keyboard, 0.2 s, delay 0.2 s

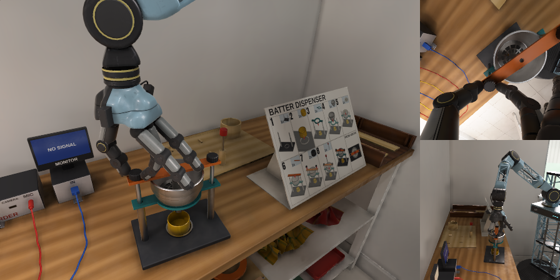R -147 299 427, 0 100 -1, 96 0 -28, 25, tips 0 -25 176, 30 125 157, 0 23 178, -30 125 157. Camera 520, 1 47 88, 100 -2 0

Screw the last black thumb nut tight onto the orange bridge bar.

> e19 x17 thumb 0 11 -3 index 0 -7 6 middle 0 -14 -5 ring 0 -7 6
